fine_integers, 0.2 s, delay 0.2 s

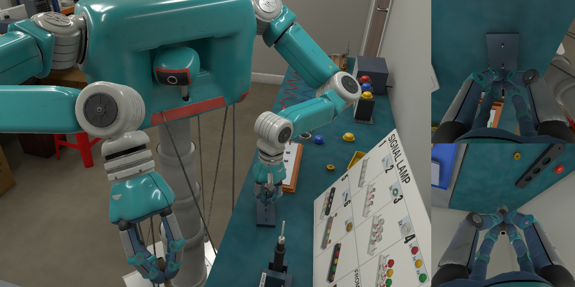R 584 -272 1109, 55 1 -83, 72 50 48, 5, tips 0 -9 123, 8 0 124, 0 10 123, -10 0 124. L 326 113 858, 0 0 -100, 15 -99 0, 2, tips 0 8 122, 7 0 123, 0 -8 123, -8 0 123. Base. Camera 871 -360 1489, -73 42 -54, 51 86 -1
58351,-27185,110857,12957,22641,4025,540,0,-903,12256,836,0,12384,0,978,12258,-964,0,12361,32612,11274,85787,31315,2287,35,229,0,795,12211,745,0,12321,0,-774,12281,-778,0,12285,0,0,0

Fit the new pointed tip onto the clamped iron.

58328,-27181,110879,12956,22641,4026,0,0,-498,12060,-151,-200,11815,0,457,12016,-61,-200,11860,34664,10032,93826,31319,2299,36,0,0,353,11960,-145,0,11831,0,-14,11913,97,0,11794,-6,0,3
